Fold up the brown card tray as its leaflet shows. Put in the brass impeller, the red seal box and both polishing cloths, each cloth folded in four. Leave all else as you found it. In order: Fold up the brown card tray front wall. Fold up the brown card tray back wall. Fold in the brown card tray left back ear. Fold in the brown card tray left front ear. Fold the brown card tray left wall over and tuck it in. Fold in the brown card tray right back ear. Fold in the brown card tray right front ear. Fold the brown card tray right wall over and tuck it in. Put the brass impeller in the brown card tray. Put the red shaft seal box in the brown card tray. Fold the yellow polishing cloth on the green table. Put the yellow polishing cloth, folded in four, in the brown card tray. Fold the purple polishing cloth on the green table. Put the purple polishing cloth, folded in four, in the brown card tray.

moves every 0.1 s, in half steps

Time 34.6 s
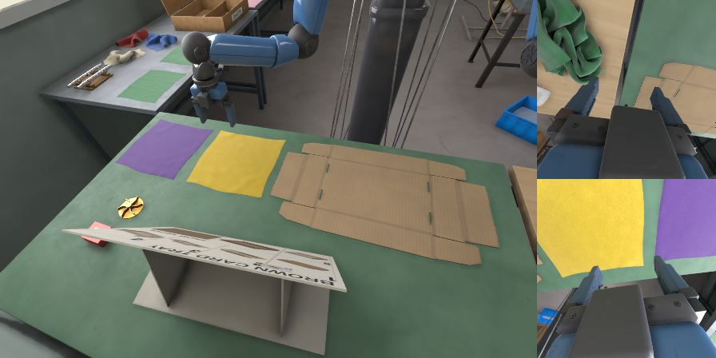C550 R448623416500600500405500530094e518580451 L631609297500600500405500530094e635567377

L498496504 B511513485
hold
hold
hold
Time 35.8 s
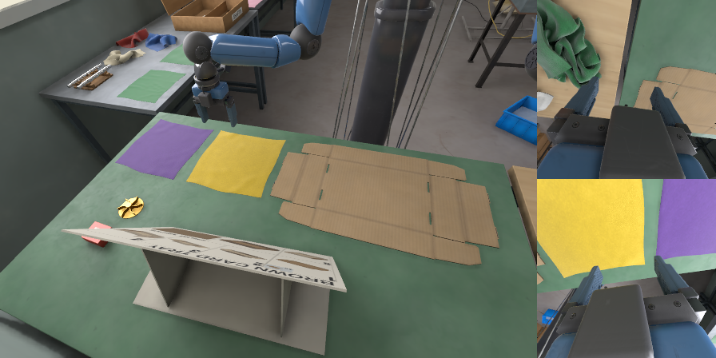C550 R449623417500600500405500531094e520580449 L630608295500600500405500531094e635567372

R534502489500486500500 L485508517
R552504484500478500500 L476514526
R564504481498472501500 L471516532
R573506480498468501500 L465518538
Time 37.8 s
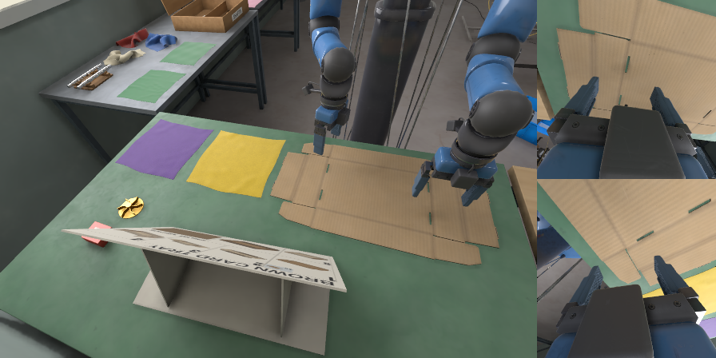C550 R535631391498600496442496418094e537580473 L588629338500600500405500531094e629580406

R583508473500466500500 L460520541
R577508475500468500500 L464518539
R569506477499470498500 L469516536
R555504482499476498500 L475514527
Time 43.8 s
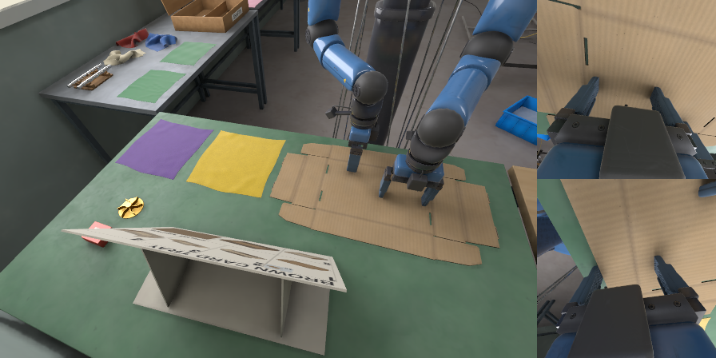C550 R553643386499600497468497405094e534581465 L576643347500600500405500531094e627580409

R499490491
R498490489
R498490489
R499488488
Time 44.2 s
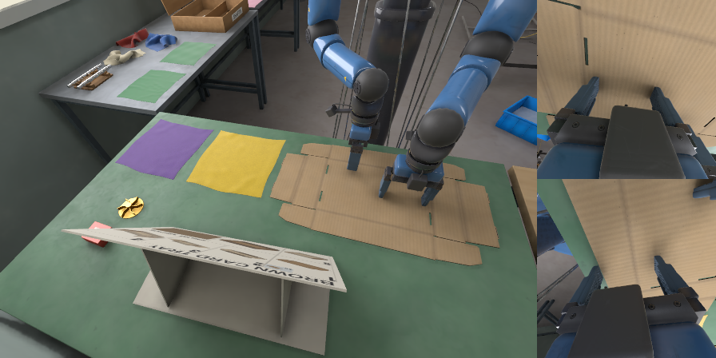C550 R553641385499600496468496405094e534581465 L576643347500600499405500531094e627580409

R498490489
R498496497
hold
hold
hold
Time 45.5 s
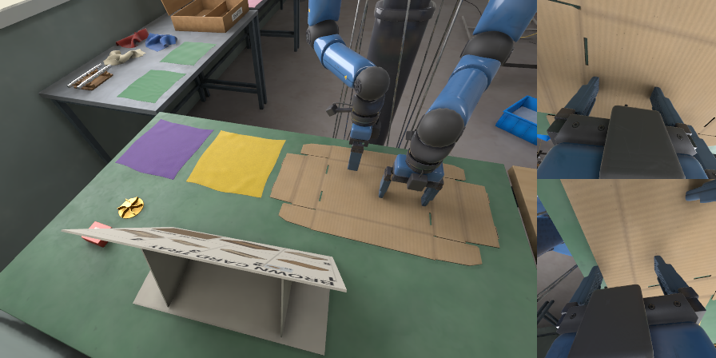C550 R553640384499600496467496406094e535581464 L576644347500600499405500531094e627580409

R503510508500498500500
R503514508
R501516504
R500514500
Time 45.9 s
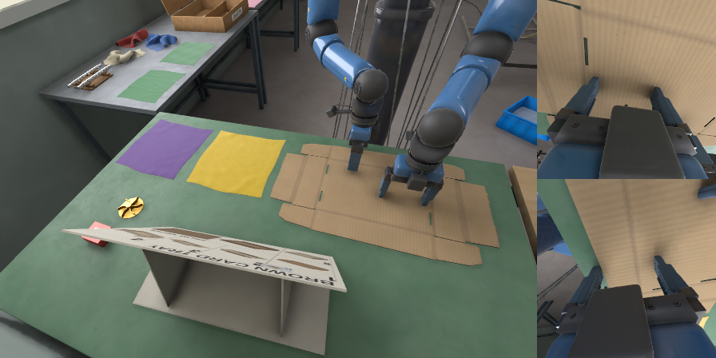C550 R553643386499600496468496405094e534581466 L576644347500600499405500531094e627580409

R501512497
R499506496
R498504494
R496504491
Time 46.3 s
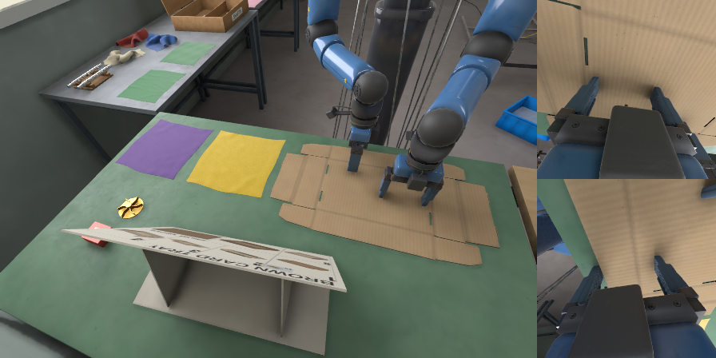C550 R553644386499600497468496405094e534581465 L576644347500600499405500531094e627580409

R497504488
R497504488
hold
R496502491496500501500
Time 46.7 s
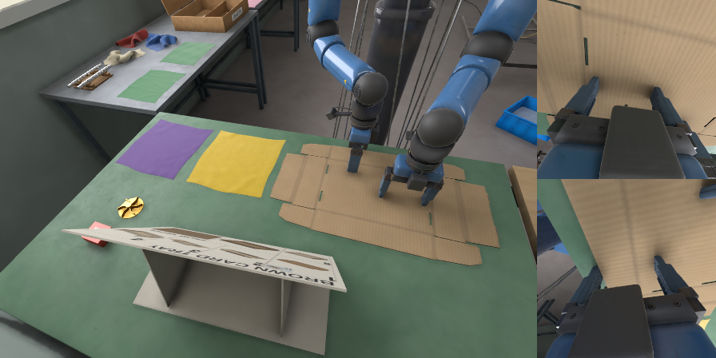C550 R553644386499600497468497405094e535581464 L576644347500600499405500531094e627580409

R498500489
R498498489
R498496489
R498494489
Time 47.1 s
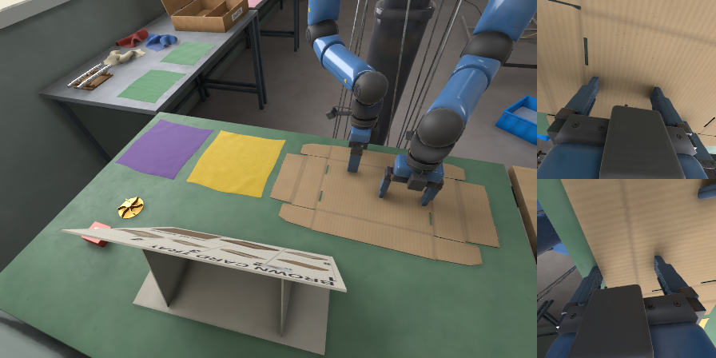C550 R553643385499600496468496405094e534581465 L576643347500600499405500531094e627580409

R498494489
hold
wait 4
L502524503
L502530503
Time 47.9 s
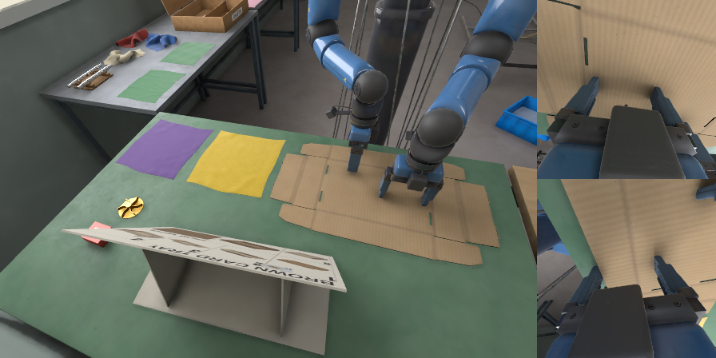C550 R553643385499600496469496405094e534581465 L576644347500600499405500531094e627580409

L502534503
L502536503
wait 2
R498500489 L502538503
hold
R497498488
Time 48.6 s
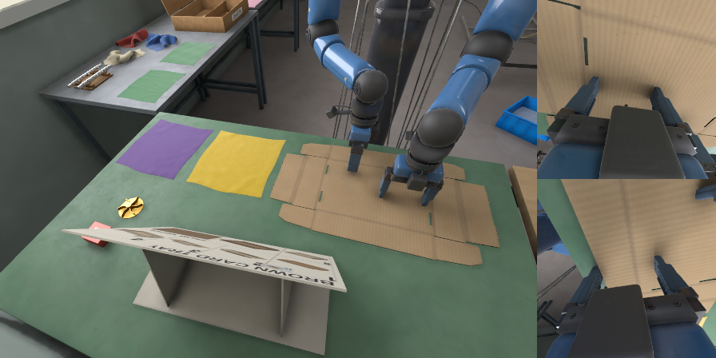C550 R553643385499600495469495405094e535581465 L576644347500600499405500531094e627580408

R497496485
R497494485
R497494485
hold
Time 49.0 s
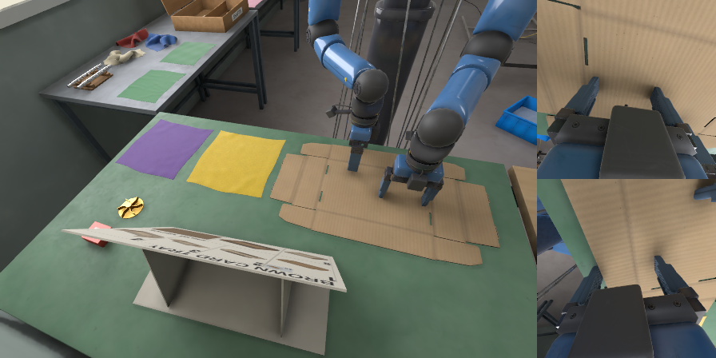C550 R553642385499600496469496405094e535581464 L576644347500600499405500531094e627580408

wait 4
R496498483
R495496482
R494496480
R495494479 L503538505
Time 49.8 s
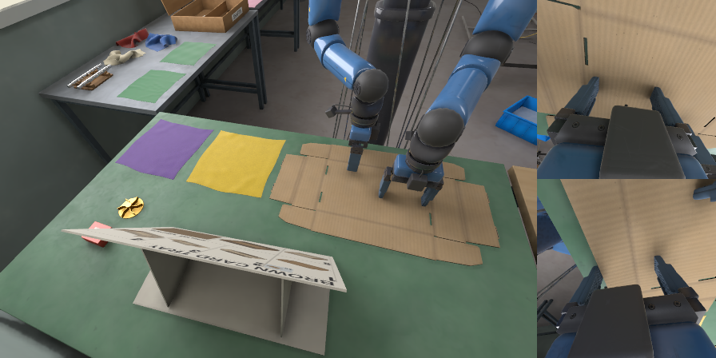C550 R553642385499600496469496405094e535581464 L576643347500600499405500530094e627580408

R497492481
R497492481
R497492478
R497492478
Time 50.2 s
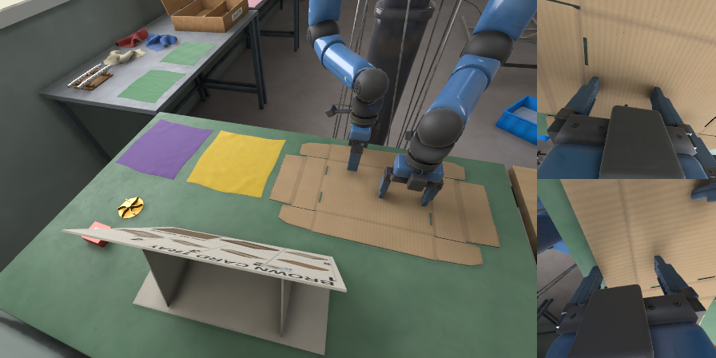C550 R552641385499600497469497405094e535582463 L576644347500600499405500530094e627580408

R497492478
hold
hold
hold
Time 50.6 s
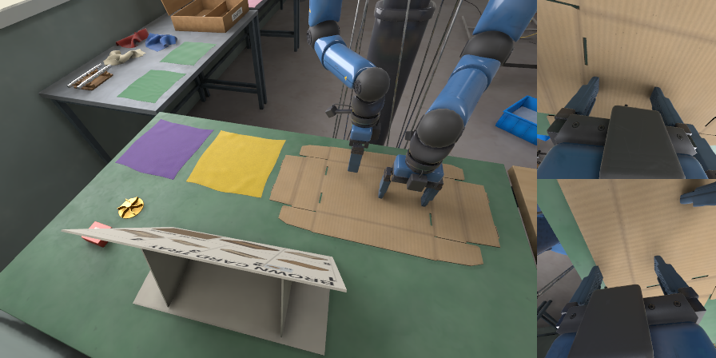C550 R552640382499600495468495405094e535582462 L576644347500600499405500530094e627580408

hold
R502502503503498501500
R508506509503496501500
R507512507
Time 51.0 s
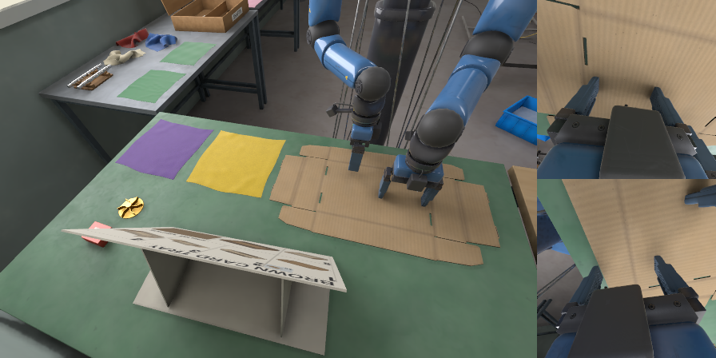C550 R553640384499600496470496405094e535582463 L576644347500600499405500530094e627580408

R503516505
R501518502
R499518498
R497512492
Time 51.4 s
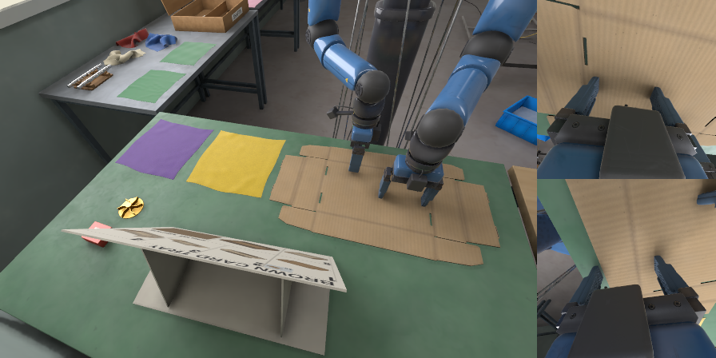C550 R554643385499600496470496405094e535581464 L576644347500600499405500530094e627580408

R497506488
R495504486
R494502485
R495498486
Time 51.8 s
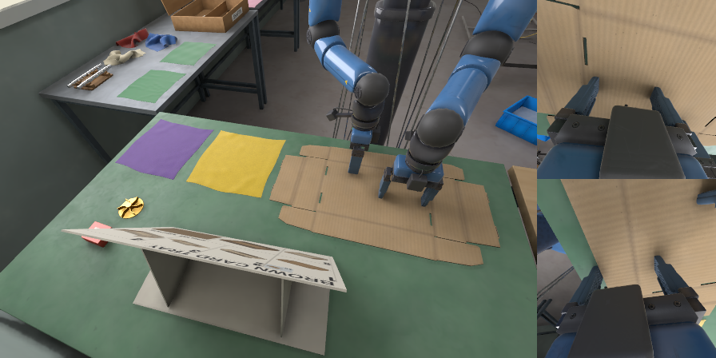C550 R553644384499600497470497405094e535582463 L576644347500600499405500530094e627580408

R494492485
R494486485
R496482483
R495480482
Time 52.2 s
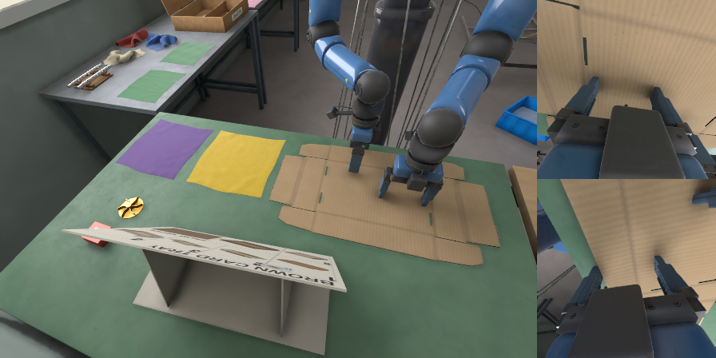C550 R553642384499600497470497405094e535582463 L576644347500600499405500530094e627580408

R494480480
R494478477
R495478482
R494480485
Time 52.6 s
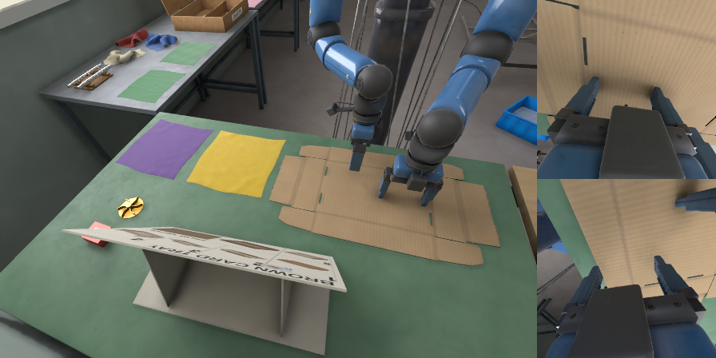C550 R552637381499600496470496405094e536582461 L576644347500600499405500530094e627580408

R493484483
R494484480
R494486480
R493488478
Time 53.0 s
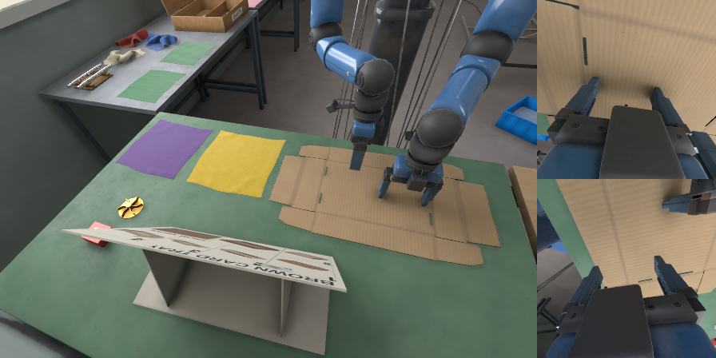C550 R551633378499600496470496405094e536582458 L576644347500600499405500530094e627580408

R493490476
R492494474
R490498475
R492502474
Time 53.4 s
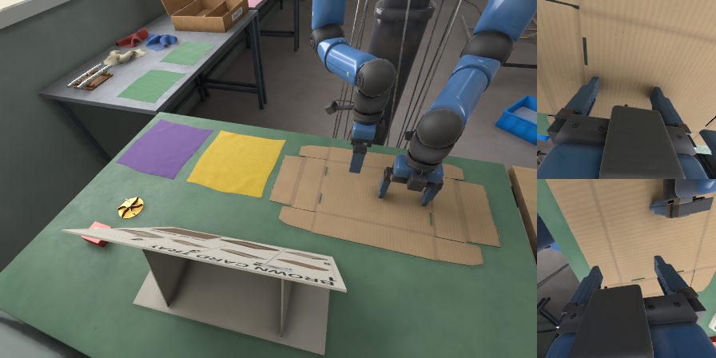C550 R550631373499600496470496405094e537582454 L576644347500600499405500530094e627580408

R492504474
R490504475
R492504477
R493504478
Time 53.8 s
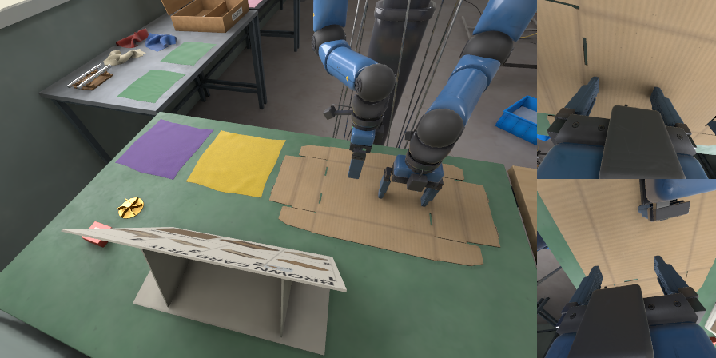C550 R548631369499600496470496405094e537581449 L576644347500600499405500530094e627580408

R494504480
hold
hold
R499502496
hold
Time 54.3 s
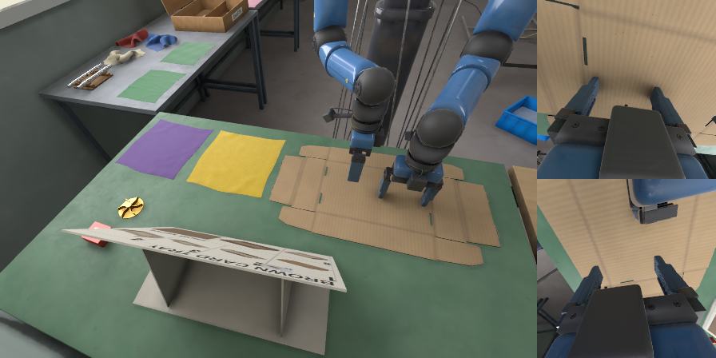C550 R548631367499600496470496405094e538581448 L576644347500600499405500530094e627580408

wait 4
R498504494
hold
hold
hold
L504534507
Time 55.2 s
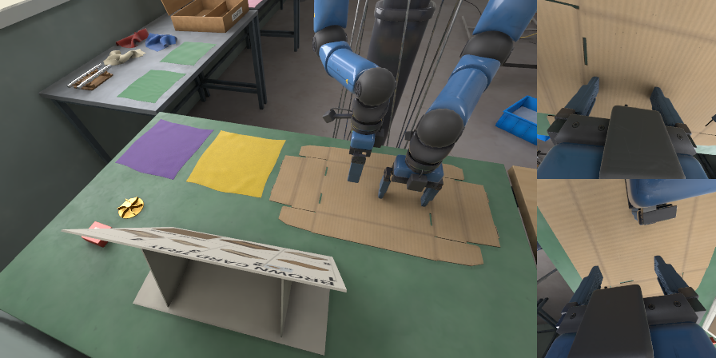C550 R548632367499600496470496405094e538581447 L576644347500600499405500530094e627580408

L504526507
L507520510
L507516514
L511516524
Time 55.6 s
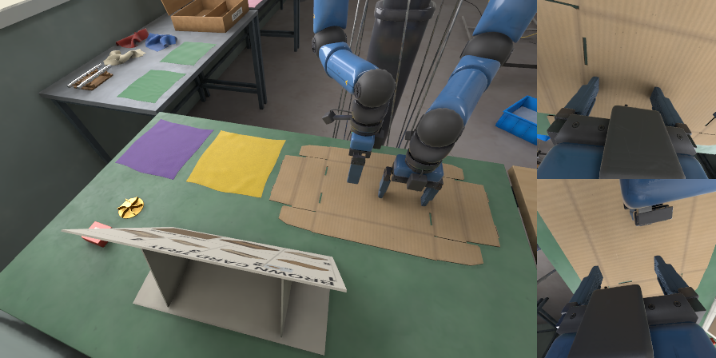C550 R547632366499600496470496405094e538581447 L576643348500600499405500531094e627580409

L515516533
L515514536
L515514536
L514512534
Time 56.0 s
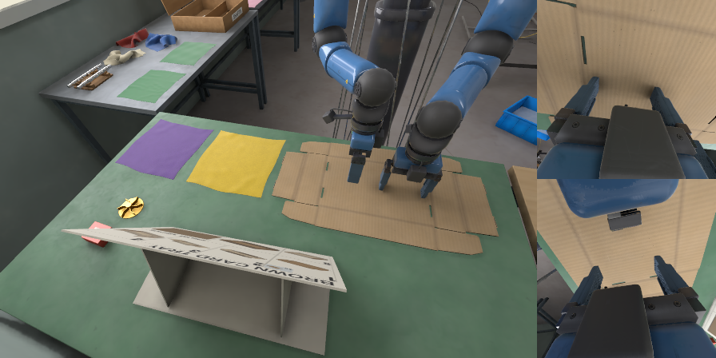C550 R547632366499600496470496405094e538581447 L578643354500600499405500531094e631581414

L514514534
L513514530
L512514525
L508514519
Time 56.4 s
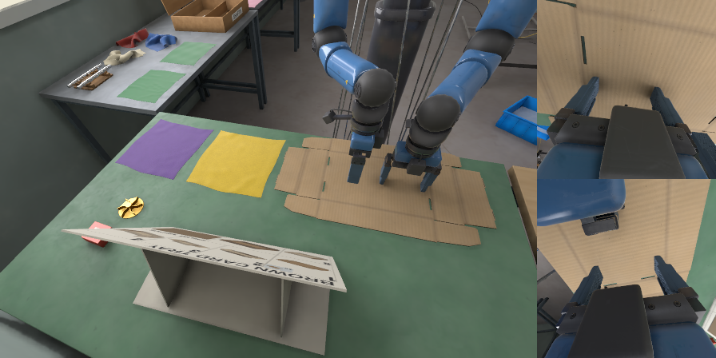C550 R547632366499600496470496405094e538581447 L580644359500600499405500531094e634582418

hold
hold
L504514507
hold
L504516507
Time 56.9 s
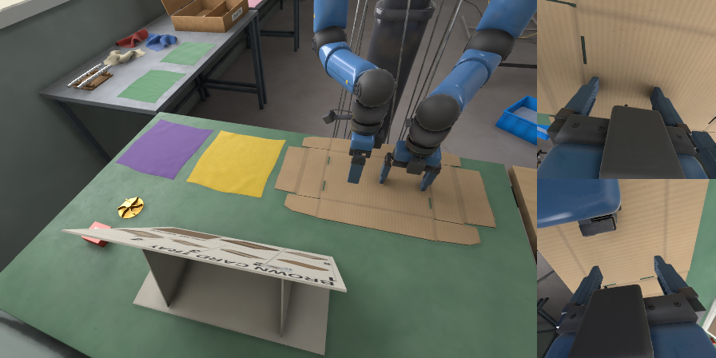C550 R547632366499600496470496405094e538581447 L580644359500600499405500531094e635582418

L504522507
L504528507
L504532507
hold
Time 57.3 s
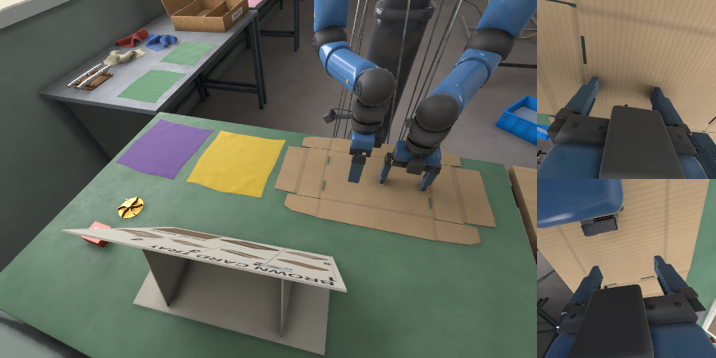C550 R548632367499600496470496405094e538581447 L580644359500600499405500531094e634581418

hold
R503502508498500501500 L504534507
R506502520497500502500 L504536507
R511502534494500502500
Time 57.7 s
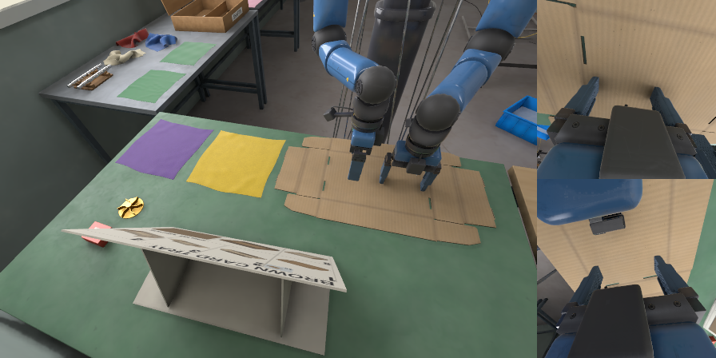C550 R548632369498600494470494405094e537582450 L580644359500600499405500531094e634581418

R514502542492498503500
R515502548491498504500
R518502551488500503500
R518502555488500503500
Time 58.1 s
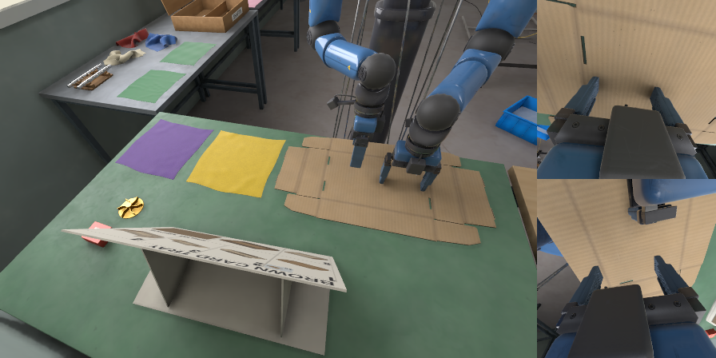C550 R552632380495599486471486405094e534581465 L580644359500600499405500531094e634582418

R518502555489498505500
R518504555489498505500
R518508551488500503500
R514518542483500504500
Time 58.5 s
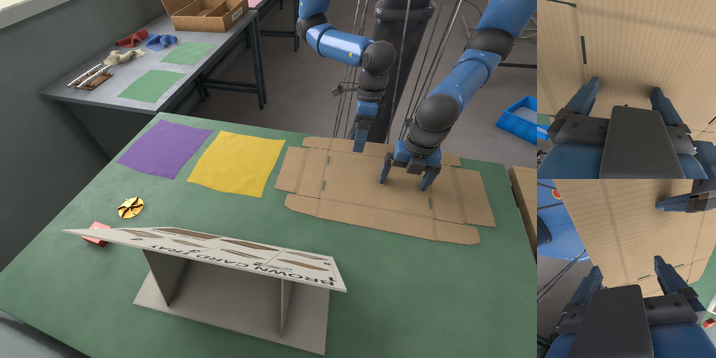C550 R556633393492597477472475407094e526579478 L580644359500600499405500531094e634582418

R509526528480500506500
R505528514480500506500
R502526503482500505500
R499520498485500506500
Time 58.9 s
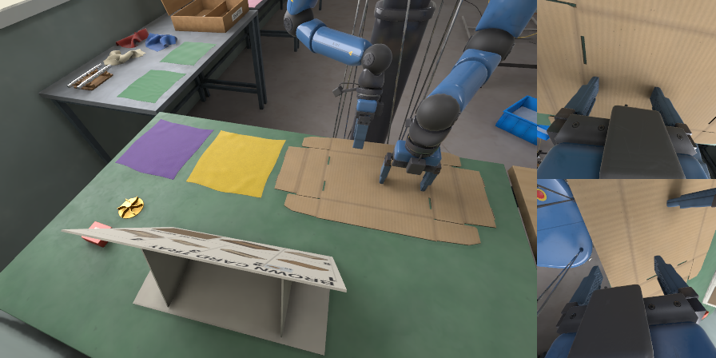C550 R558638398487592462474460412094e517576483 L580644359500600499405500531094e634582418

R498514497488500503500
R497510492489500502500
R497506488491500504500
R495502486492500503500
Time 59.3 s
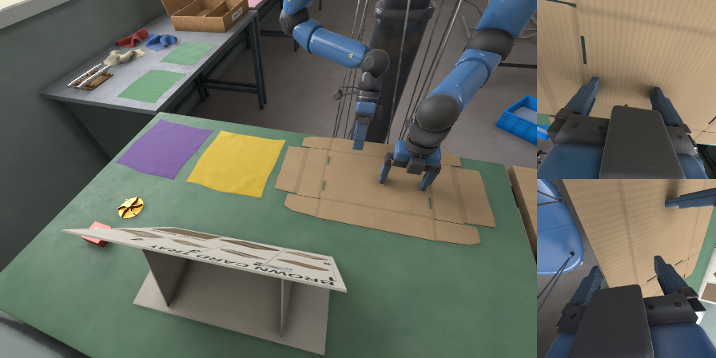C550 R557640397484587454475451416094e514575482 L580644359500600499405500531094e634582418

R497500488
R495494489
R495488486
R494478485
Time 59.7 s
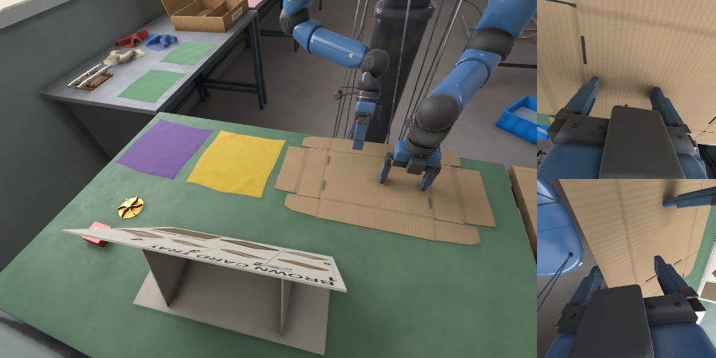C550 R557640397484587454474451417094e514575482 L580644359500600499405500531094e634582418

R495472482
R495466479
R496472476498498501500
R494476473500500500500
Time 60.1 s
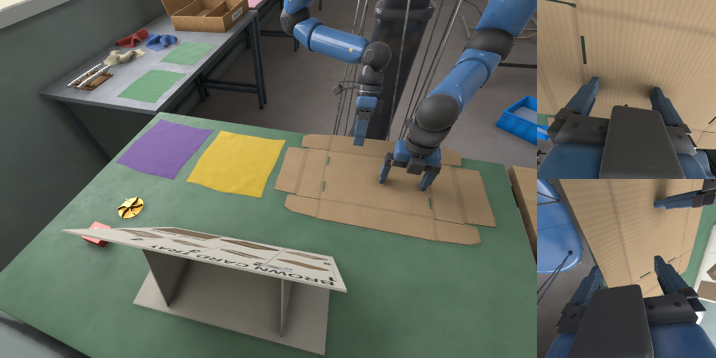C550 R556634395485588455475452416094e515575483 L580644359499600499405500531094e634582418

R494478470503500498500
R495482467508502497500
R494486466509502496500
R494490470505500497500
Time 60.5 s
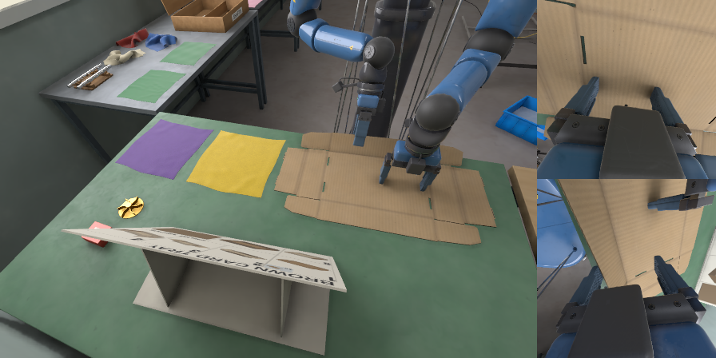C550 R555631392486592462474460412094e521577482 L580644359499600499405500531094e634582418

hold
hold
hold
hold
hold
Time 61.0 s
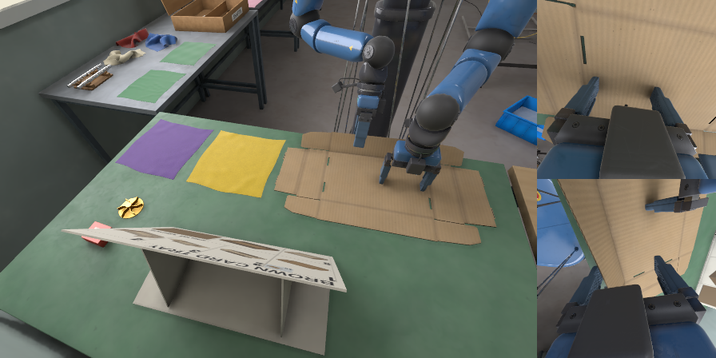C550 R555630391487592463474461411094e522577481 L580644359499600499405500531094e634582418

hold
R494498477507502496500
R491496465519502492500
R489498459525502490500
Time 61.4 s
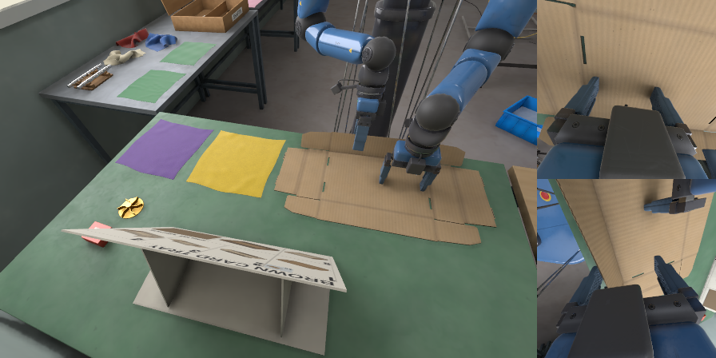C550 R554629388491596473473472408094e527579478 L580644359499600499405500531094e634582418

R488500460528500491500
R488504460526500492500
R486508461523500492500
R488510465523500492500
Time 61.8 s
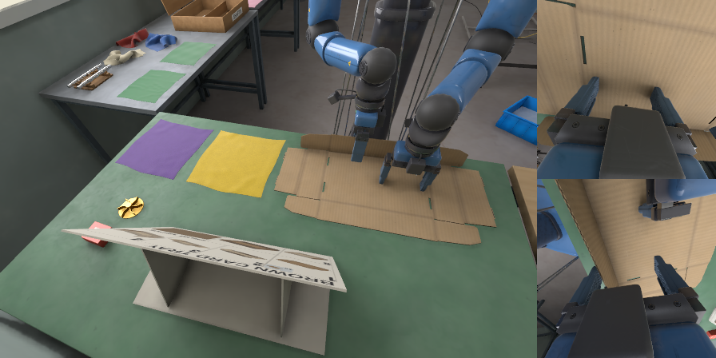C550 R552630382497600493472493404094e535581464 L580644359500600499405500531094e634582418

R488512467520502494500
R490508471511502495500
R491506472
R491504472
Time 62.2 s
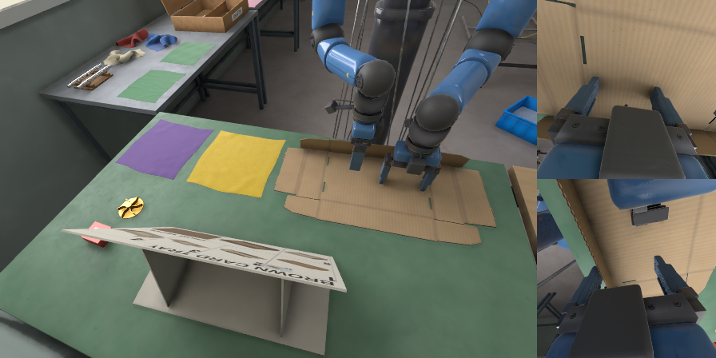C550 R551632377500600501471501404094e537582455 L580644359500600499405500531094e634582418

R490502475
R492502481498500501500
hold
R498500497
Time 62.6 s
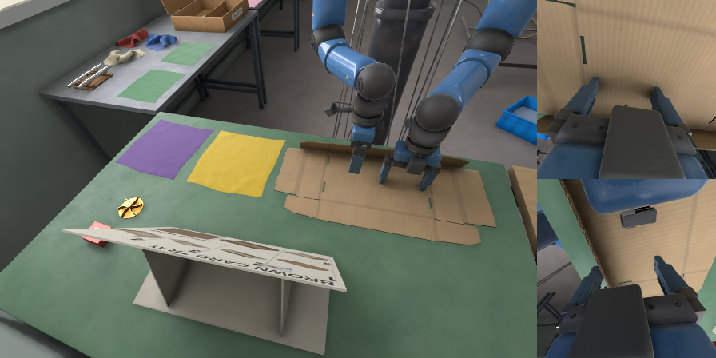C550 R550632375500600501471501404094e537582452 L580644359500600499405500531094e634582418

R501498504
R503498512
R507498517
R508500519
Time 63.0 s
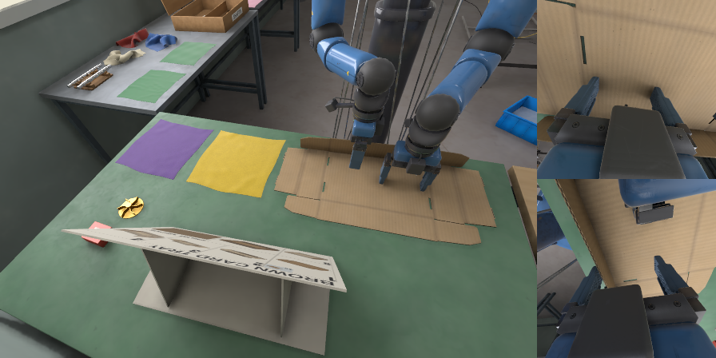C550 R551631379500600501471500404094e537582456 L580644359500600499405500531094e634582418

R508500519
R506500515
R505498511
R502500506
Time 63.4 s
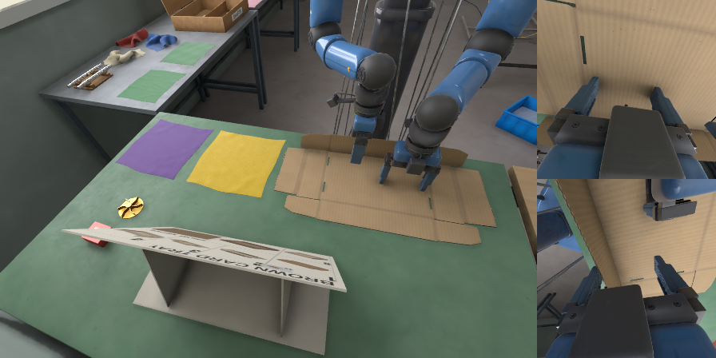C550 R553631383500600500471500404094e536582460 L580644359500600499405500531094e634582418

R500500500
hold
hold
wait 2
R498502487500498500500
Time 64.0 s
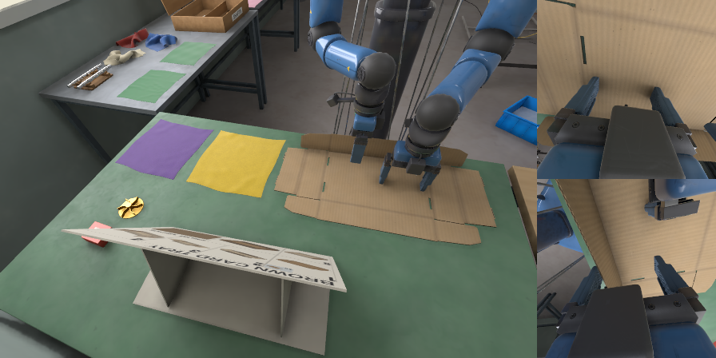C550 R553631383500600500471500404094e536582460 L580644359500600499405500531094e634582418

R494504477500494500500
R491506470
R489508466
R488508465
